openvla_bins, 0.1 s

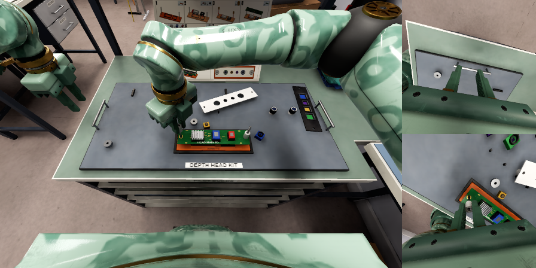R -62 -21 431, 1 53 85, 65 -65 40, 15. L -371 -95 464, -1 53 85, 0 -85 53, 33. Base. Head 0 58. Camera 453, 0 -53 -85

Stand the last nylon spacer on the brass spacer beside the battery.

127 132 134 128 128 128 0 128 128 128 128 128 128 76 128 128 128 128 128
